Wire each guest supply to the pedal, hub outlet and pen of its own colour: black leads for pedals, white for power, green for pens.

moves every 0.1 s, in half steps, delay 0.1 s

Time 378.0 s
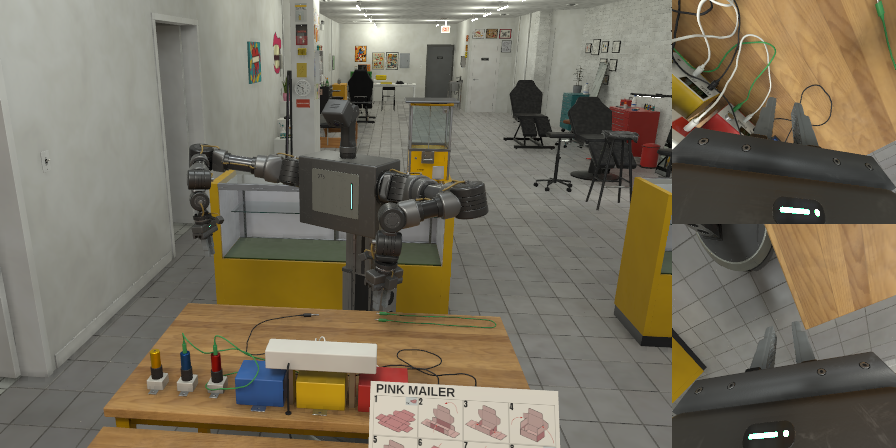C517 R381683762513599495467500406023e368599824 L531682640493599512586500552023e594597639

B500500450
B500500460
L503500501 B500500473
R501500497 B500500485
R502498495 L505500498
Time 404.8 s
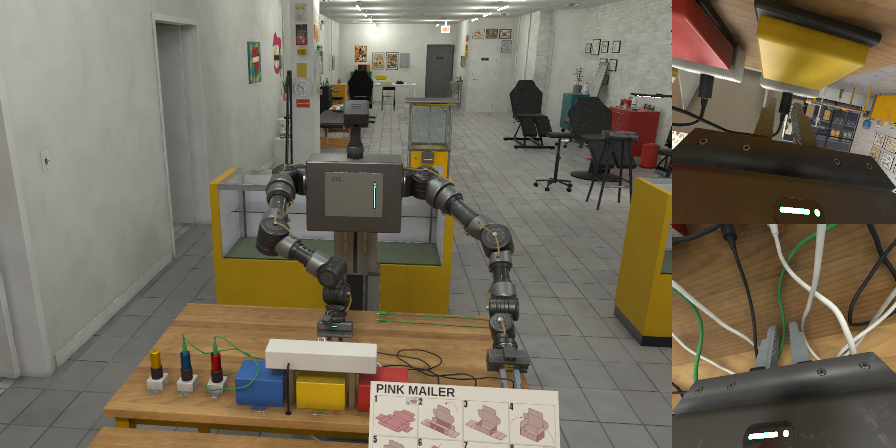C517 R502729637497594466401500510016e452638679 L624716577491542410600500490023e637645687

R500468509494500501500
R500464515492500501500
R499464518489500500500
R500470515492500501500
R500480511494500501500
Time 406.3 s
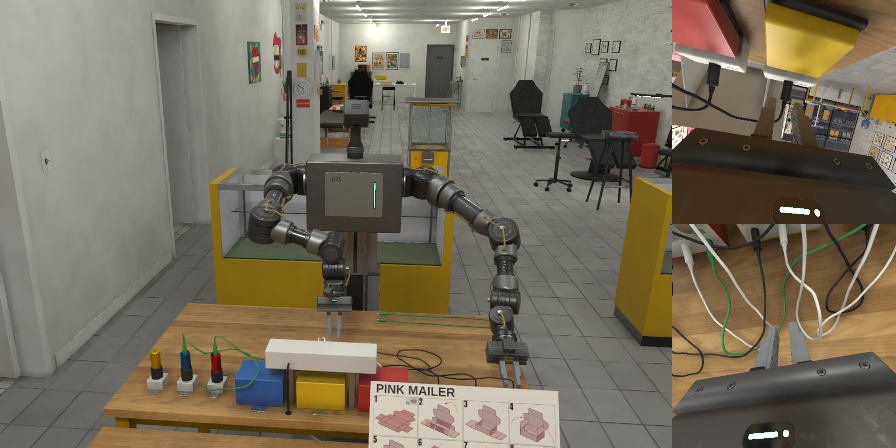C517 R501707646501592460400500496016e443625677 L624709583493543410600500492023e646638691

R454430530507464501500e426418505 L501442556513486501500
R441436529507462501500e409434517 L494446564517482499500
R430444530507460501500 L484460571522478499500
R427444529505460502503 L470474575522474501500
R425450529505458502500 L459492580526472504500
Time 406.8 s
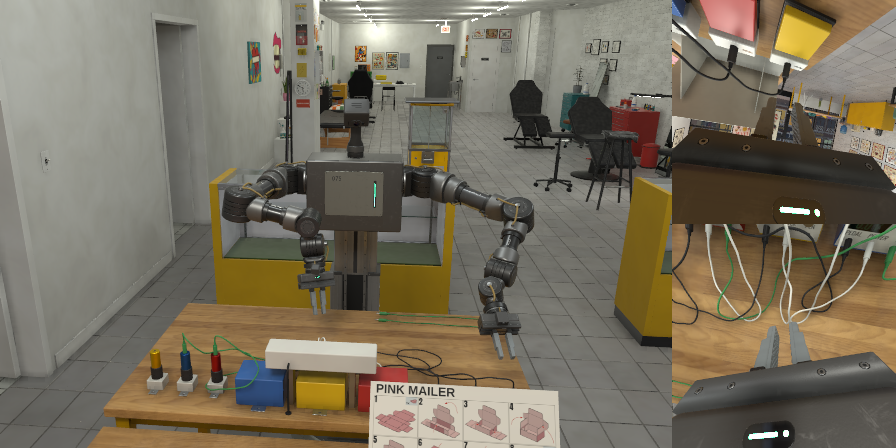C517 R487691654512594467407499464016e421610682 L622698599507556417600500508023e656624697

R426446527505458502500 L453500581528472505500
R425446528506460504500 L449506582528470505500
R425448528506460504500e420458556 L448506585527470505500
R425458529506460504500 L447506586527468507500e437494439
R428470530506458504500 L448506585526468510500e426476433
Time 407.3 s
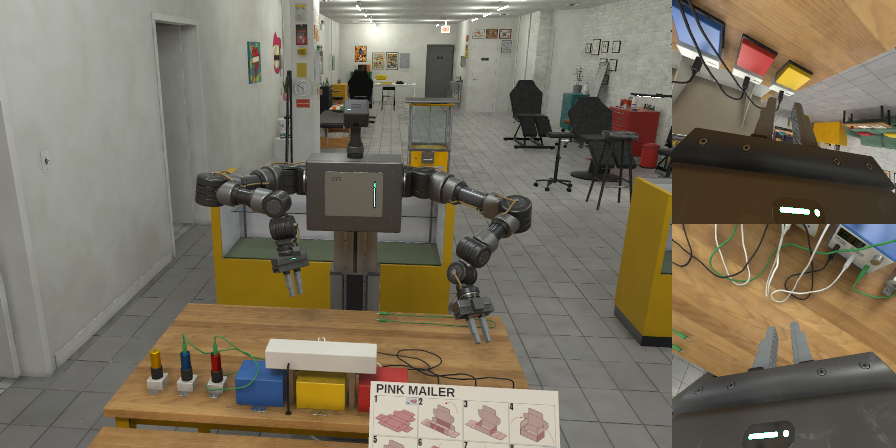C517 R470679660519595476423499436019e402602693 L611699618520572433596501529023e652622692

R433482531504458505500 L446504584526468510500e418454430
R433496532504460505500 L447506586526468510500e414444436
R435502532504460505500 L447504586526466510500e413434443
R436510533504460505500e458508543 L446508588525466513500e413436454
R438510533502460505500 L443506587524468515500e422436463
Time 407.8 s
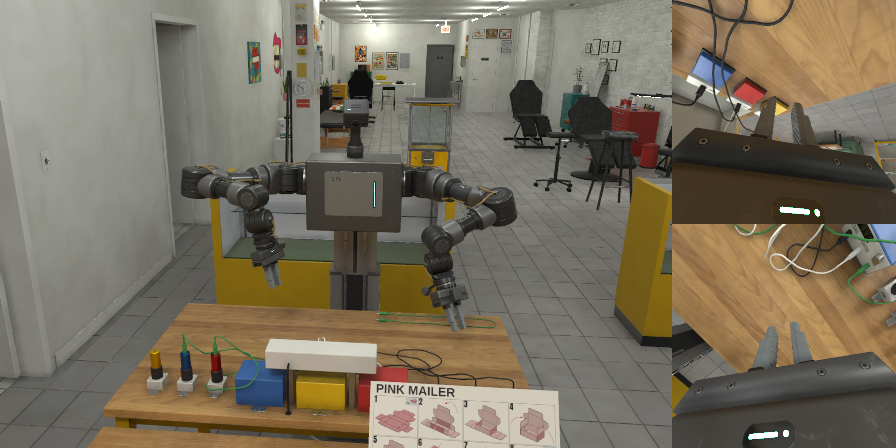C517 R452677669523597488454500411019e385599708 L596699641527587458583501556023e629608675

R436512533503460507503 L444512589524468515500e430444472
R435506532501458508500 L443508587523468518500e445462481
R436510533501458506500 L442516590522468519500e463490486
R436510533501458506500e472490541 L441518588520468520500
R437510531501460506500e481486535 L440520586521468521500
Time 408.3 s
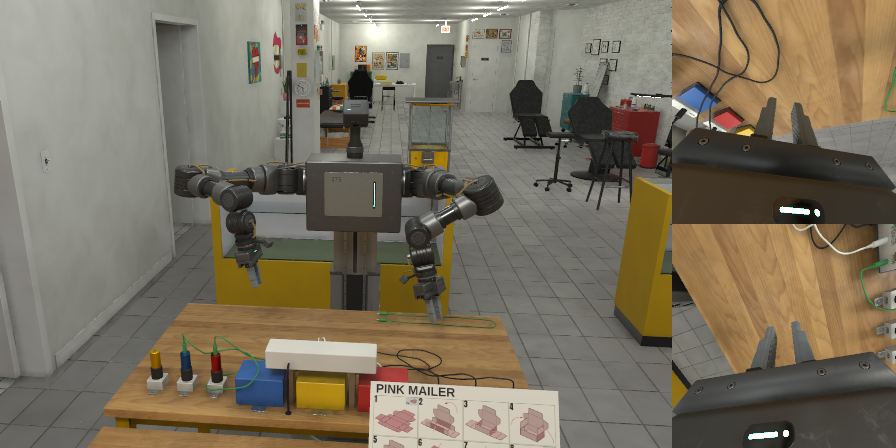C517 R436680677520598497488500401022e377600719 L582702663521596481566501575023e617602670

R437510531501460506500e481490535 L439522585519468522500
R437510531501460506500e481492535 L438520585517470523500
R442508526499464507500e482494532 L438520585515470524500
R449506523499468507500 L437518584513470525500
R464504518500476504500 L439520583512470526500
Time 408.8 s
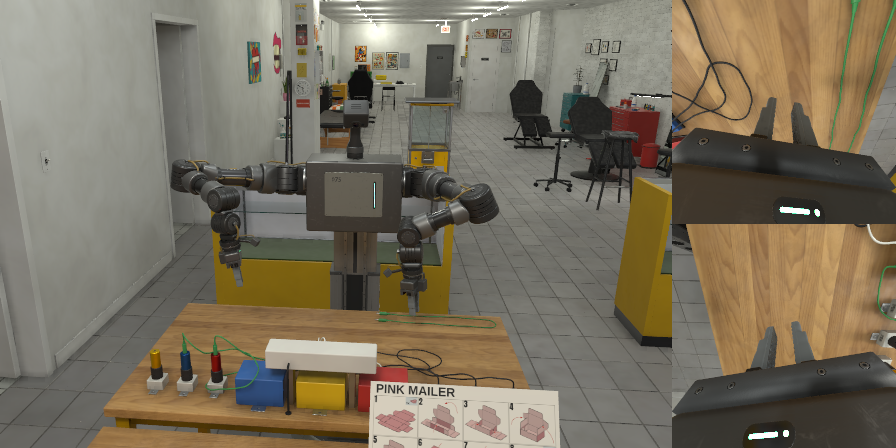C517 R421682684515599503520500402022e373598727 L567707684504600498543500590023e615609669

R477504513501484502500 L439518583512470526500
R489502505 L440518580510470526500
L439516578508470527500
L444514571506474524500
L453512561505478520500
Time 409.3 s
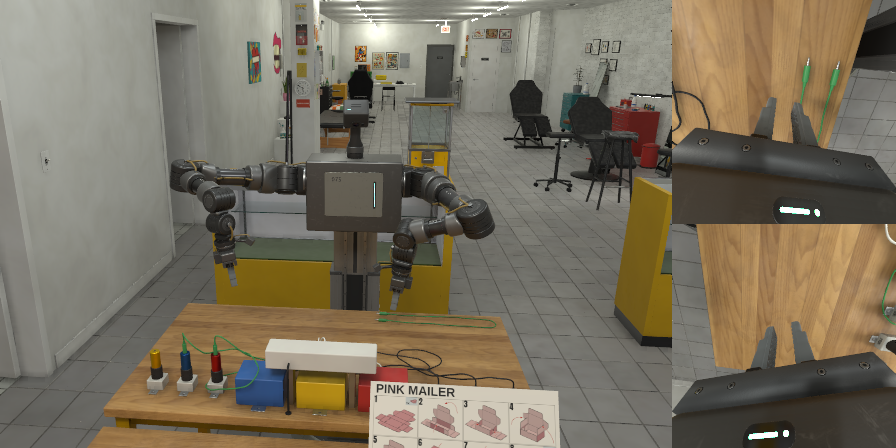C517 R418682686514599504527500404022e372599729 L554711702484599503521500598023e613619669

L465508544503484516500e483532501
L477506528502490510500e489522500
L489502514501496506500
hold
hold
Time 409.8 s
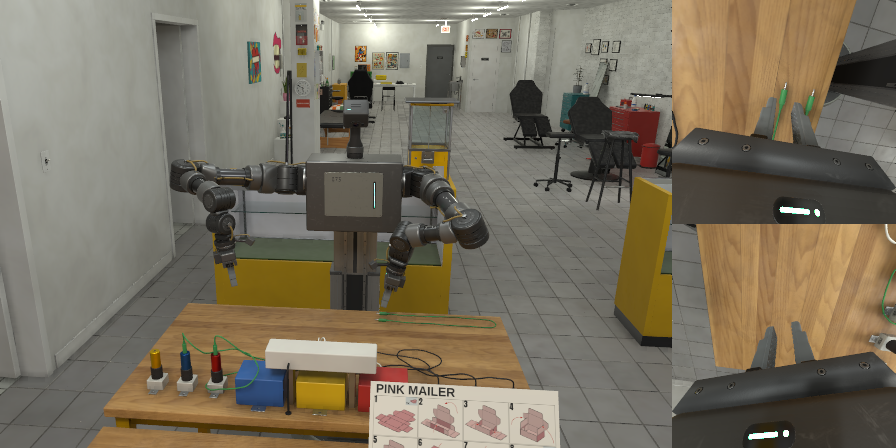C517 R418682686514599504527500404022e372599729 L547713711474596503511500599023e610628669

hold
hold
L498508501501500502500
L499518503501500506500
L499532503501498513500
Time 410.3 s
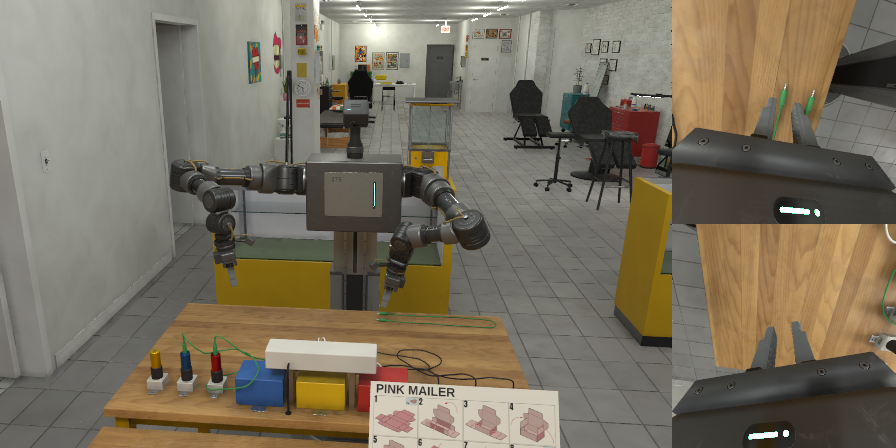C517 R418682686514599504527500404022e372599729 L547714711473596503511500599023e610629670

L501540502502498519500
L503548501502500519500
L503550501501500517500
L500544500499500513500
L500532500
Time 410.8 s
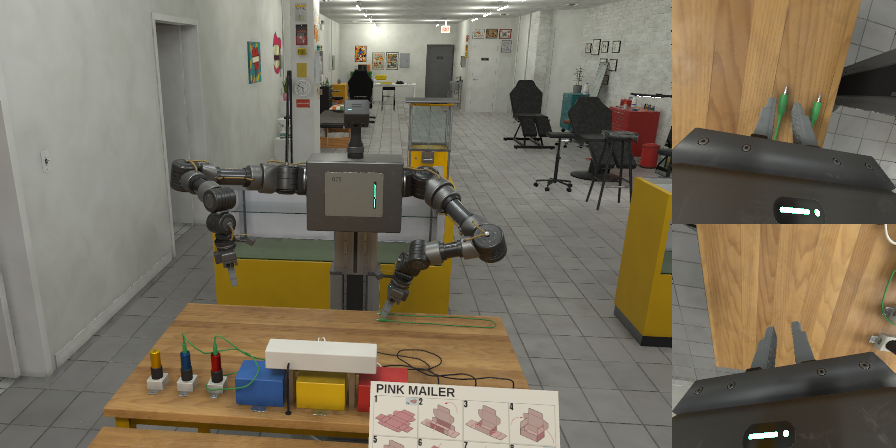C517 R418682686514599504527500404022e372599729 L547726711459591505511499599023e632647684

L500520500
L500512500
L500506500
hold
hold
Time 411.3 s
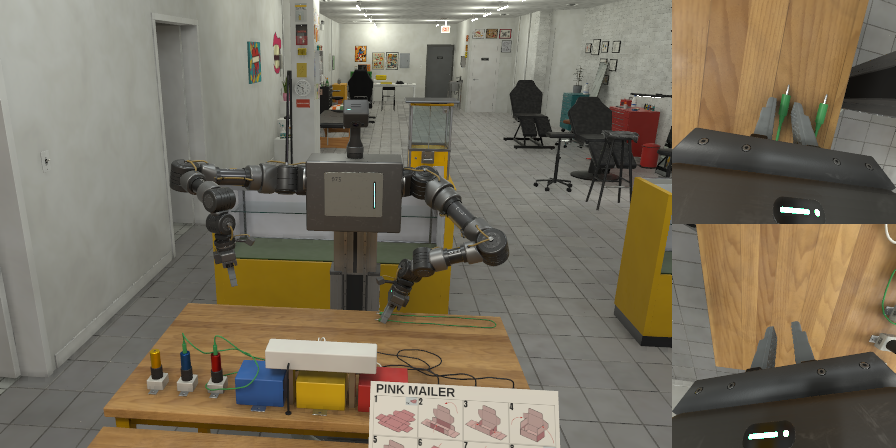C517 R418682686514599504527500404022e372599729 L547729711458591504511500599023e634649687

L500500500500500500477
hold
hold
hold
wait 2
L500494500
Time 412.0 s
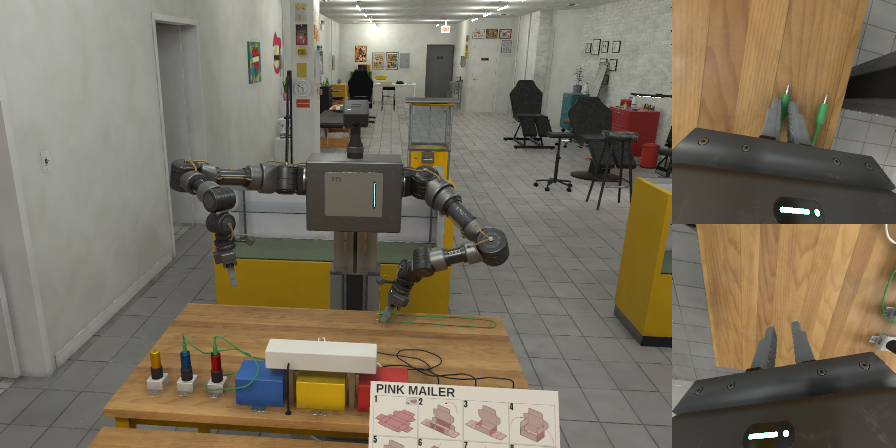C517 R418682686514599504527500404022e372599729 L547729711458591504511500599010e634649687

L497486499500498500500
L492470497502494499500
L486458493502488499500
L477444484504480498500e457450454
L467434475506474499500e442436445
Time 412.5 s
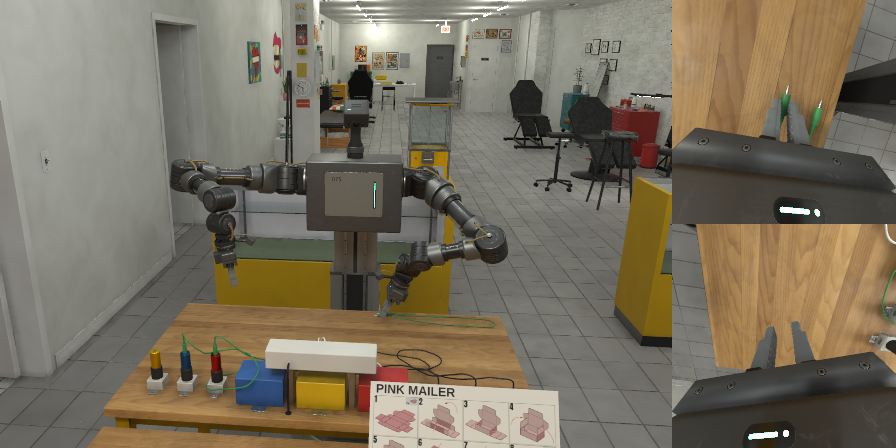C517 R418682686514599504527500404022e372599729 L544721710458591502502499600010e629643681

L456434465508468499500e426426439
L446442454510462498500
L439454442511460500500
L435466433511460500500
L433472429510460502500
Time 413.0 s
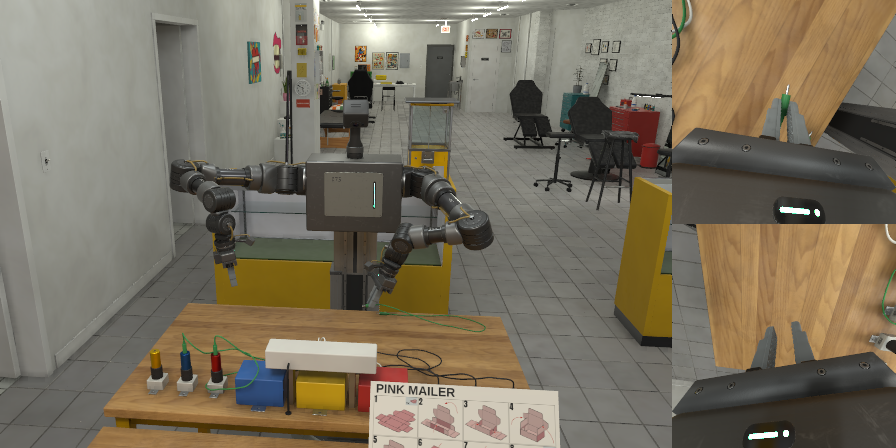C517 R418682686514599504527500404022e372599729 L531708697459591497471490595010e611627669

L431474426510460502500
L430476424508460503500
L430478424508460503500
L433478425509460505500e448476491
L436482426509460505500
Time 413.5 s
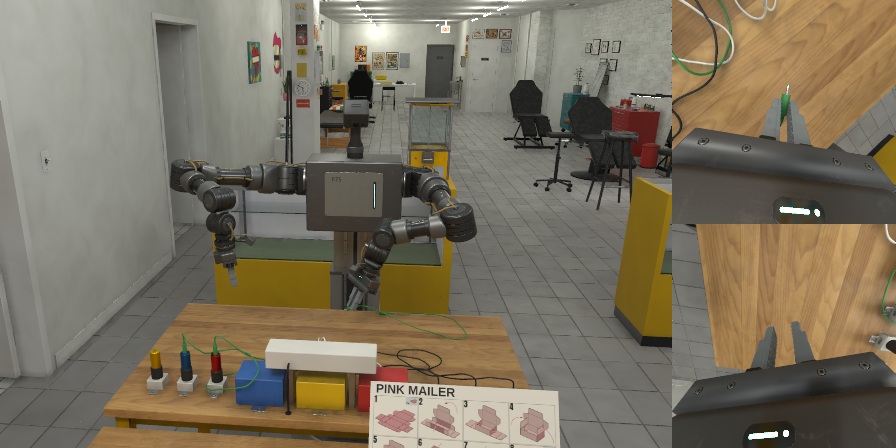C517 R418682686514599504527500404022e372599729 L515702680460591491444483581010e600621666

L442486425507460506500
L448492425505460506500
L455498424505460506500
L458502422503460507500
L458504422503458507500e461510500
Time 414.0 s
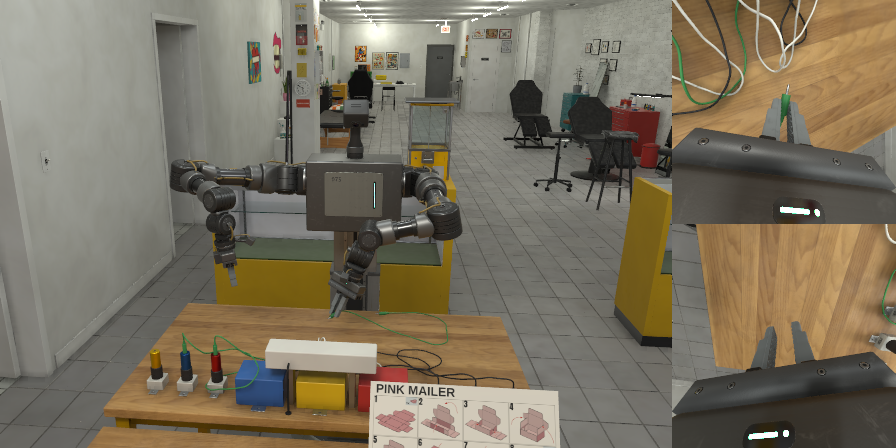C517 R418682686514599504527500404022e372599729 L500700659460590482419475552010e586621665

L461504423503458507500e457510502
L461504423501460508500e455508503
L462506425501460508500
L464512426499462507500
L468518429499468507500e457540511
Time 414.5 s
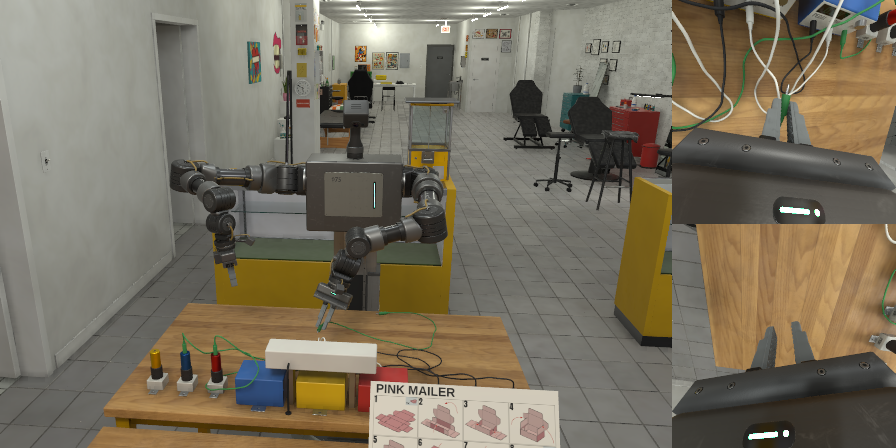C517 R418682686514599504527500404022e372599729 L490702640463588470407468521010e575624666

L474532433498476505500e463556515
L481546438495484504500e471564518
L490558445495490502500
L496562451
L499560459
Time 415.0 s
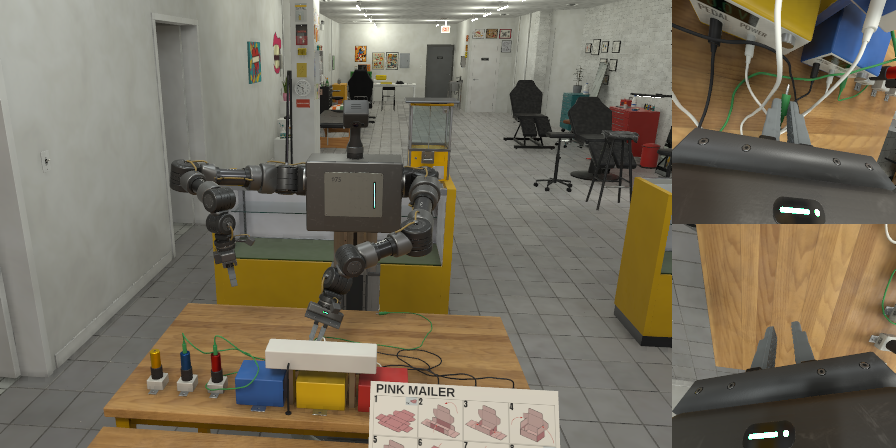C517 R418682686514599504527500404022e372599729 L485713625465586464406466508010e566636670

L502554462496500500500
L502542466
L504528470
L501518478500500500500
L502508484
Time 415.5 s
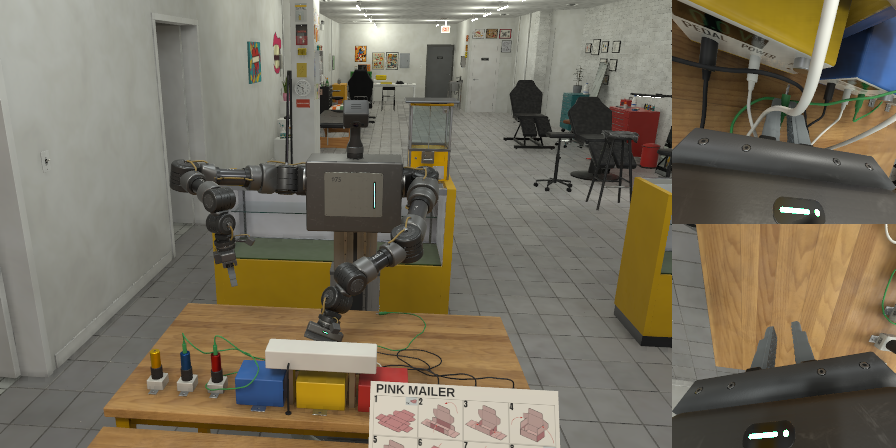C517 R418682686514599504527500404022e372599729 L485723617465586462406466509010e560642673

hold
L501500497
hold
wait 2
L500500491
L502500484
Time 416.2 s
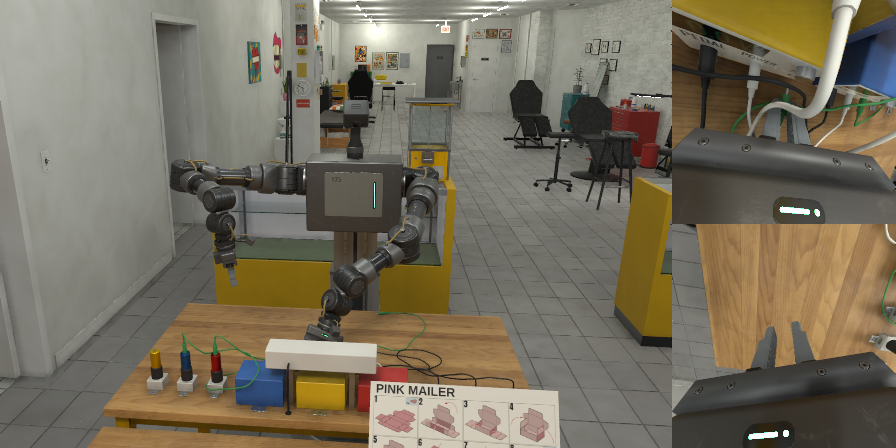C517 R418682686514599504527500404022e372599729 L485724616465586462406466509010e558642674

L502500484
L501500487
L500500489
L500500491
L501498488
